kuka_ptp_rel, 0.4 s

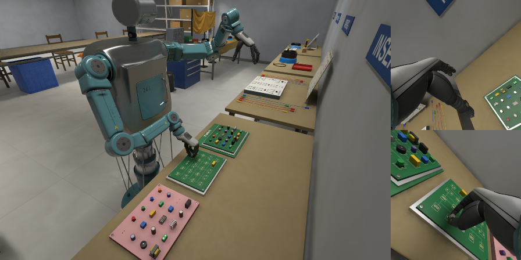R joints 34 18 -80 108 -7 -88 80, 362 -17 25, 5 -1 -100, 100 2 5, 1, tips 15 35 124, 16 57 125, 7 45 63. L joints 78 60 -33 109 70 -105 34, 471 349 448, 0 0 -100, -100 0 0, 96, tips 15 12 123, 21 -106 124, 4 -106 125. Torso joints 387. Base. Camera 754 -714 682, -40 75 -53, 88 48 1

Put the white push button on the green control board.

R: PTP_REL {A1 -0.72, A2 0.16, A3 -0.27, A4 -1.18, A5 -0.75, A6 1.40, A7 0.46}
R: GRIP(0.0)
L: PTP_REL {A1 0.05, A2 -0.13, A3 -0.09, A4 -0.19, A5 -0.10, A6 0.01, A7 -0.09}
